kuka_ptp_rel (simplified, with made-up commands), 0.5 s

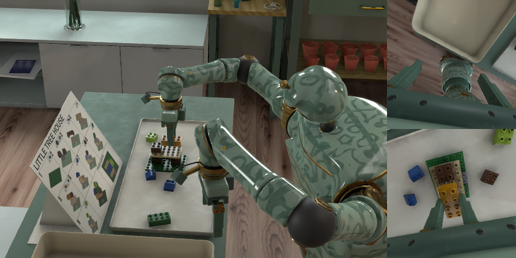R joints 105 80 -83 107 -128 119 3, 467 -442 895, 0 0 -100, -29 -96 0, 30. L joints 143 39 -99 106 162 -118 107, 462 163 1059, 0 0 -100, 0 -100 0, 110. Torso joints 191. Base. Camera 720 1307 2002, -16 -84 -52, -98 18 1

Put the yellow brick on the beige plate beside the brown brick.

R: PTP_REL {A1 -1.51, A2 0.13, A3 -0.23, A4 0.19, A5 0.58, A6 -2.31, A7 0.86}
R: GRIP(0.0)
